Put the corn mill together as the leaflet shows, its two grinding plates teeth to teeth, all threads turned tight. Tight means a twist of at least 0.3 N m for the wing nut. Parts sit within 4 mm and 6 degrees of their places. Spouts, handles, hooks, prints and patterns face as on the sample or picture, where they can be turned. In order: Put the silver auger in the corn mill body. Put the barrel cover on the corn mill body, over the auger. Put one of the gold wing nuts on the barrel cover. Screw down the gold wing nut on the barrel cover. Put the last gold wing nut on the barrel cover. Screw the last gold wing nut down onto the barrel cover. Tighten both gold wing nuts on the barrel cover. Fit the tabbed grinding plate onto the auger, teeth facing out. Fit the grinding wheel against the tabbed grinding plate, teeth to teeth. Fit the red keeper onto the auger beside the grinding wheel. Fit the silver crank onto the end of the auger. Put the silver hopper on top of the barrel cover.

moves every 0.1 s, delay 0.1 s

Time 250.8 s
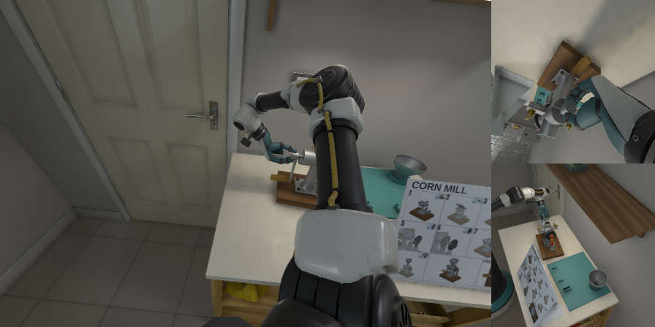C538 R552592382598506482497599514022t515525624i524562625m507561625r491540558l479539553e545525336 E448534

R500498499510501499500
R500499499512501499500
R500499499510501498500r500502499l500501499
R500499499506500499500
R500499499503500500500
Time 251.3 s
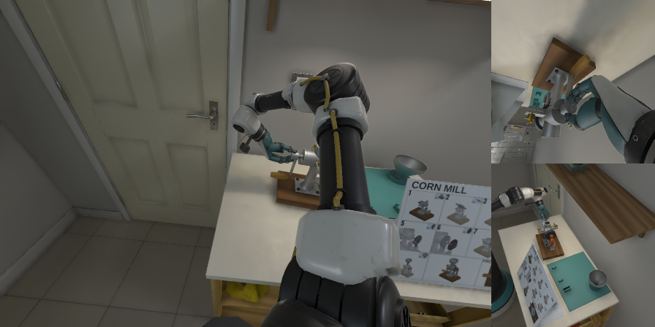C538 R552592382598506482500595530022t514524624i524561625m507561625r490542556l478541551e547524335 E448534

hold
Rt506533488l500501500
hold
hold
hold
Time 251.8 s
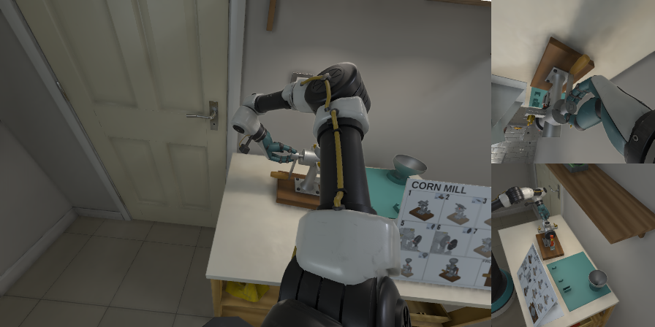C538 R552592382598506482500595532022t514524624i524561625m507561625r490543556l478542551e547524335 E448534

R501498498501500500500
R501498498503500499500
R500499499505500499500
R500498499505500499500
R500498498504500500500
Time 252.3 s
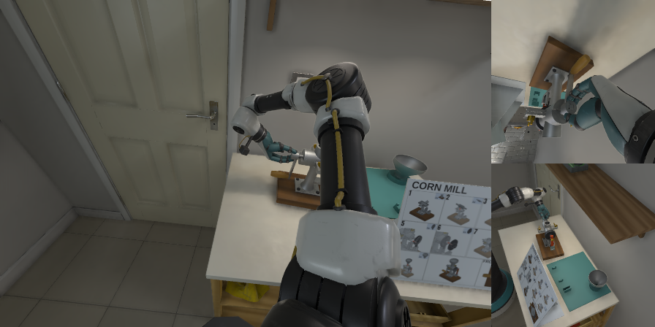C538 R552592382598506482501593536022t514524624i524561625m507561625r490543556l478542551e548523335 E448534

R500499498503500500500
hold
hold
hold
R501498499t505529490i498486495m499488495
